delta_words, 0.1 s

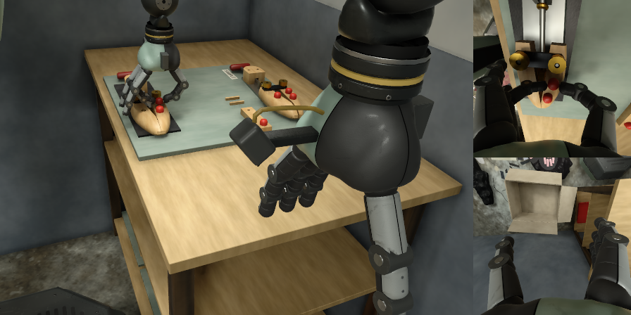R 96 248 260, 0 100 0, -41 0 91, 126, tips 0 -75 145, 23 74 147, 0 74 147, -23 74 147. L -157 414 888, -5 100 -2, 92 5 39, 17, tips 0 20 128, 23 -77 145, 0 -15 131, -23 -78 145. Base. Camera 467, 3 53 85, 100 -6 0

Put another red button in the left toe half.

R right 0 L left 1 up 1 open 15t500508500i500487493m500491500r500487493 B500500500
